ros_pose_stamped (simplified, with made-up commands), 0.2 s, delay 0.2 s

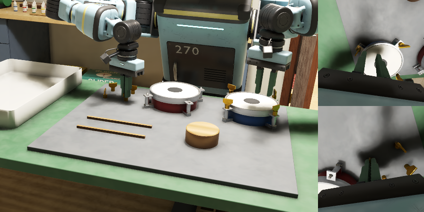R 419 -194 39, 0 0 -100, -34 -94 0, 3. L 469 246 127, -1 0 -100, -33 -94 0, 24. Base. Camera 1582 205 489, -90 -22 -37, -25 97 5
right_pose: {position: {x: 0.4191, y: -0.1939, z: 0.0387}, orientation: {x: 0.985, y: -0.174, z: 0.000, w: 0.002}}
right_gripper: {position: 0.0034}
left_pose: {position: {x: 0.4695, y: 0.2456, z: 0.1266}, orientation: {x: 0.985, y: -0.170, z: -0.004, w: 0.001}}
left_gripper: {position: 0.0244}
base: {forward: 0.0000, left: 0.0000, turn_left: 0.000}

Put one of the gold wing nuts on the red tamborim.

right_pose: {position: {x: 0.4196, y: -0.1919, z: 0.0572}, orientation: {x: 0.985, y: -0.172, z: -0.002, w: 0.001}}
right_gripper: {position: 0.0000}
base: {forward: 0.0001, left: 0.0000, turn_left: 0.000}
